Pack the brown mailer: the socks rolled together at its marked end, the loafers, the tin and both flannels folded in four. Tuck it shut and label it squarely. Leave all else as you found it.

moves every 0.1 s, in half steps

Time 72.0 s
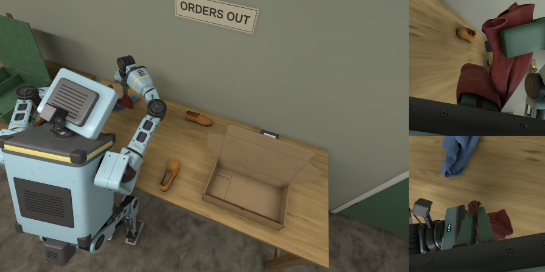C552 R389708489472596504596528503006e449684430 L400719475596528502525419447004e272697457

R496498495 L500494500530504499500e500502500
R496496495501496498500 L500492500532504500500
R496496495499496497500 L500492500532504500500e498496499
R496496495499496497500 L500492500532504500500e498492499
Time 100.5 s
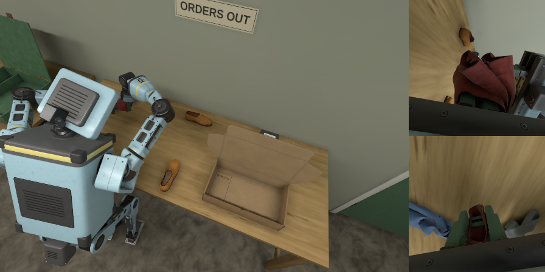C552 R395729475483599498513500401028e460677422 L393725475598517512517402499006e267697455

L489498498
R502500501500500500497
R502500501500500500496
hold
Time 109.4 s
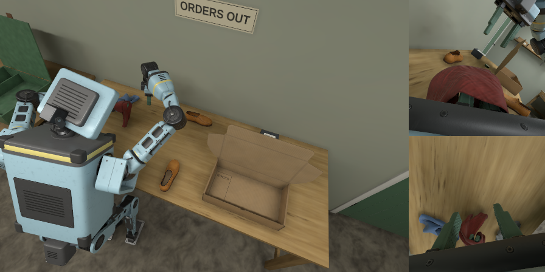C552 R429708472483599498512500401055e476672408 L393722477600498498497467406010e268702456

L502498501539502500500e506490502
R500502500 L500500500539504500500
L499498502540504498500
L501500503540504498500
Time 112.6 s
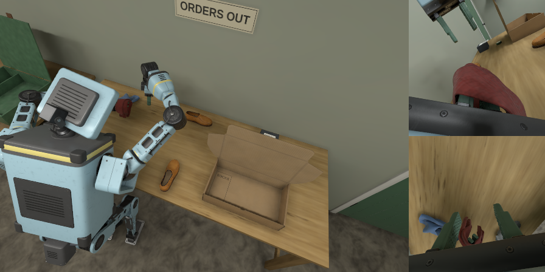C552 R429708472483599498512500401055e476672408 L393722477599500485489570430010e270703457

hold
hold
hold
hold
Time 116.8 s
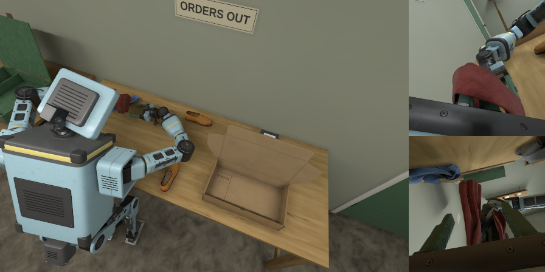C552 R396738479403513521479500402080e486731399 L393711477599500485489570430010e270696456

R481496506503498517500e477540506 L500476500
Re492514502
R500498500
hold
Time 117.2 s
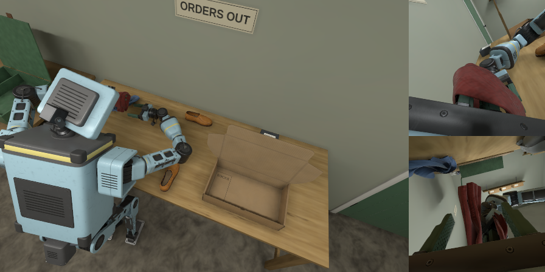C552 R393737480402505520480500402080e483736400 L393708477599500485489570430010e270694456

R500500500
hold
hold
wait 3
Re505486503
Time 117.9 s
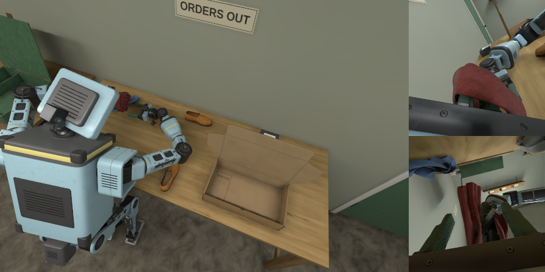C552 R393737480402505521479500402080e483736400 L393708477599500485489570430010e270694456

Re508474506
Re510468507
Re509468508
Re507470507
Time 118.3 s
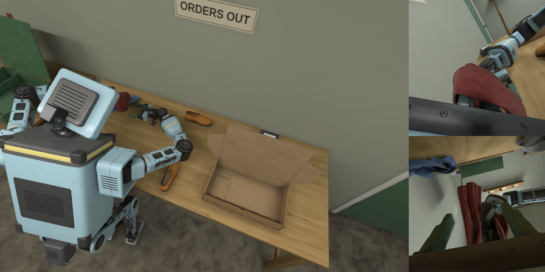C552 R393737480402505521479500402080e485730401 L393708477599500485489570430010e270695456

hold
hold
hold
hold
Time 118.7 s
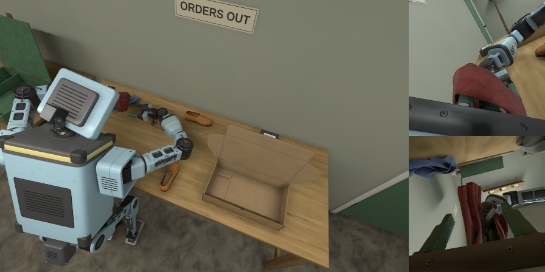C552 R393737480402505521479500402080e485727401 L393708477599500485489570430010e270695456

R489500502
R477502506
R466506508
R457506510e475522519
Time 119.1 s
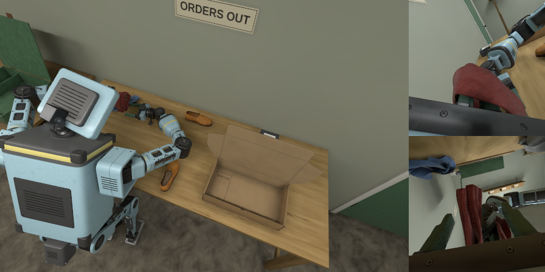C552 R388738481402505520480500402080e483728404 L393708477599500485489570430010e270695456

R454506510e469530520
R456506511e469528520
R456506511e469524520
R456506511e469524520
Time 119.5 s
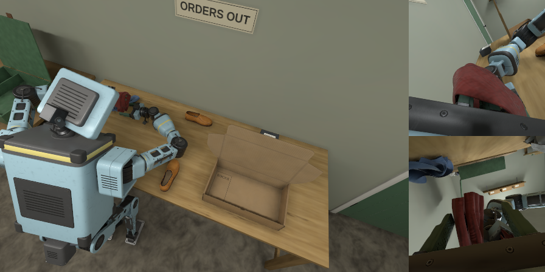C552 R378739484402505520480500402080e476735408 L393708477599500485489571430010e270694456

R459506511e469524517
R463506509e470522516
R471504507e476516510
R481504504e483512508
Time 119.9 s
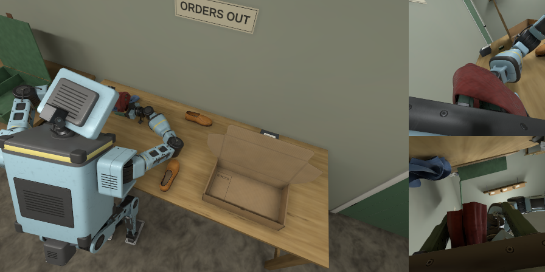C552 R370740485402505520480500402080e470739411 L393708477599500485489571430010e270694456

R491500503
hold
R500500500
hold
R500500500500500500460
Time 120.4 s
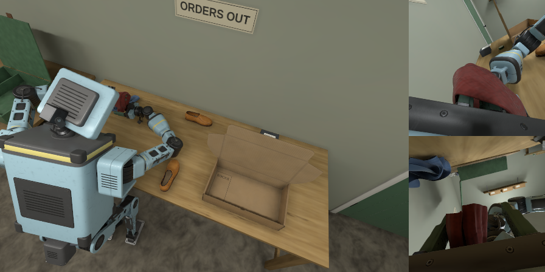C552 R369740486402505521479500402080e469740412 L393708477599500485489570430010e270694456

R500500500500500500460
R500500500500500500460
R500500500500500500460
R500500500500500500460
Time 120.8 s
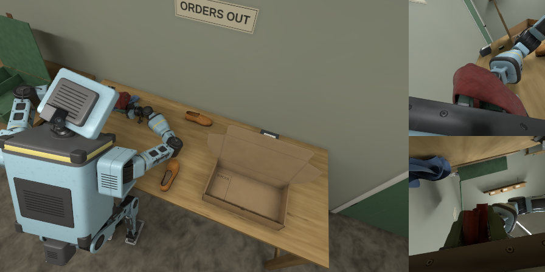C552 R369740486402505521479500402030e469740412 L393708477599500485489570430010e270694456

R500500500500500500470
hold
hold
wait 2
R504498505507498497500
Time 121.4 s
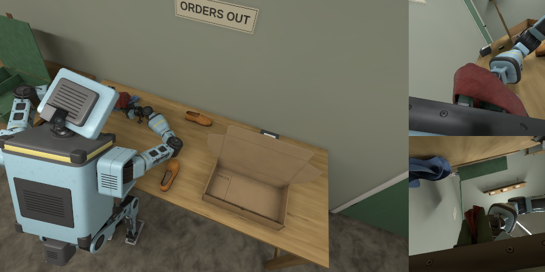C552 R369740486402505521479500402004e469740412 L393708477599500485489570430010e270694456

R509496508515496496500
R513492513524496497500
R514490519529496496500
R514490519532496493500
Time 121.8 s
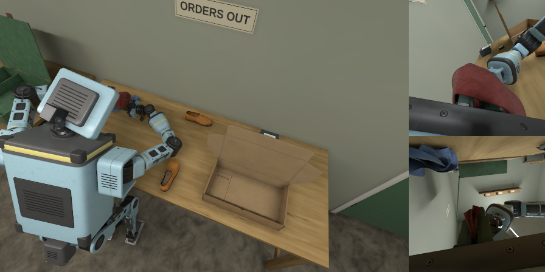C552 R371739488402505519482514403004e467740413 L393708477599500485489570430010e270694456

R514488519532496493500
R515486517531494494500
R513486516532494495500
R513484516532496495500
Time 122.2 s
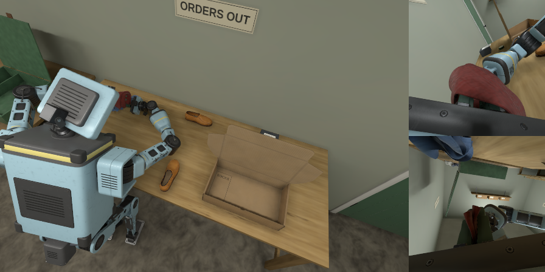C552 R375736492401506516487538408004e464740415 L393708477599500485489570430010e270694456

R512484515531496494500
R513482516532494495500
R513482516532494495500
R510482514532496495500
